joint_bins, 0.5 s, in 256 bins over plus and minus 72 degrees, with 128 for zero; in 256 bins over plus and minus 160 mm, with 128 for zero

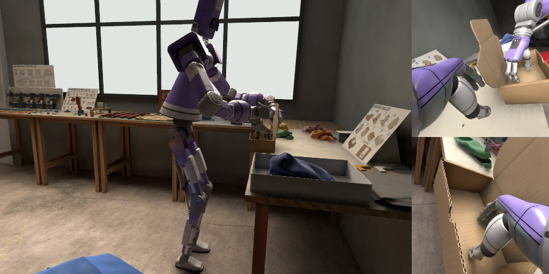R joints 41 35 -63 99 33 -47 7, 407 -46 818, 6 -4 -100, 64 77 1, 60, tips 15 9 125, 24 83 126, 6 85 126, -10 40 66. L joints 37 37 -27 78 100 -62 -61, 474 156 913, 1 -42 -91, -47 80 -38, 43, tips 15 -18 124, 24 -76 125, 6 -76 125, -10 -40 66. Torso joints 522. Base. Camera 415 -1579 1165, -21 96 -20, 98 22 2

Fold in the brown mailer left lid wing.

128 128 128 128 128 128 128 162 127 128 127 128 128 128 128 128 128 128 128 128 96 138 130 176 91 167 159 115 128 128 128 128 128 128 128 128 128 128 128 128 128 128 128 128
